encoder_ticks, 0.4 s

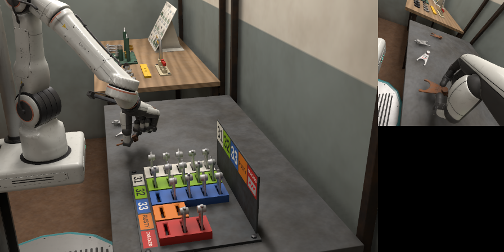R joints 38 -3 136 -115 -80 84, 362 -61 37, -9 11 -99, 51 86 5, 8, tips 24 44 154, 25 84 157, 9 63 89, -14 60 80, -31 60 72. Torso joints 391. Base. Camera 290 -1461 665, 17 91 -38, 98 -20 -2
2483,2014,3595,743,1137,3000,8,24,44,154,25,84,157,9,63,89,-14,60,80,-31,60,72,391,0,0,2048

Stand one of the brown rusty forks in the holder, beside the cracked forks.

2667,1933,3630,820,1118,2691,0,25,55,150,27,74,152,9,63,89,-14,61,79,-30,60,72,391,0,0,2048
